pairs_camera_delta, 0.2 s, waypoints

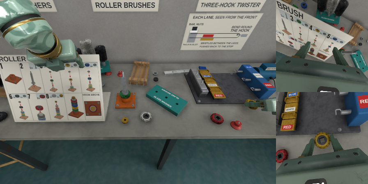R 553 54 598, -12 8 99, 98 -14 13, 52. L -245 -91 440, -13 17 98, 97 -18 16, 76. Base. Head 0 46. Camera 518, 0 -70 -72

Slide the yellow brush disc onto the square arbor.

R: position x=-37 y=-20 z=-16 rotation rx=-0.5 ry=-3.1 rz=-3.9 grip=-4 | L: position x=+0 y=+0 z=+0 | base forward=+0 left=+0 turn_left=+0.0 | head pan=-0.1 tilt=+0.0
